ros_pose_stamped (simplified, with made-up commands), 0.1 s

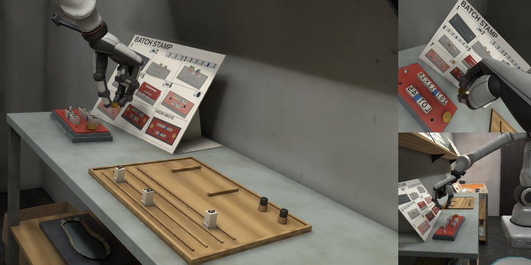R 563 83 106, 3 -2 -100, 98 20 3, 17, tips 21 47 176, 34 86 177, 8 85 177, -14 61 80, -32 60 72. Base. Camera 16 -1037 388, 58 76 -27, 81 -57 12
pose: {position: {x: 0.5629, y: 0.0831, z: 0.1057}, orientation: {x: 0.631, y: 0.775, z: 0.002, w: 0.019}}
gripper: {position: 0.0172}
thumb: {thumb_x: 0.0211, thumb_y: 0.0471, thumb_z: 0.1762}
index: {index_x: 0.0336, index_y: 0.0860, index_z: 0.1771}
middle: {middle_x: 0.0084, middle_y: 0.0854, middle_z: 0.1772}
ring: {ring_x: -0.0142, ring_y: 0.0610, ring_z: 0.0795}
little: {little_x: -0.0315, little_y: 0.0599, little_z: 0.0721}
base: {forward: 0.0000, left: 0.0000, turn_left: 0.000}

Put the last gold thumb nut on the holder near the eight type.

pose: {position: {x: 0.5489, y: 0.1502, z: 0.1052}, orientation: {x: 0.517, y: 0.856, z: 0.013, w: 0.009}}
gripper: {position: 0.0026}
thumb: {thumb_x: 0.0213, thumb_y: 0.0602, thumb_z: 0.1732}
index: {index_x: 0.0326, index_y: 0.0808, index_z: 0.1759}
middle: {middle_x: 0.0089, middle_y: 0.0789, middle_z: 0.1748}
ring: {ring_x: -0.0144, ring_y: 0.0613, ring_z: 0.0794}
little: {little_x: -0.0310, little_y: 0.0598, little_z: 0.0720}
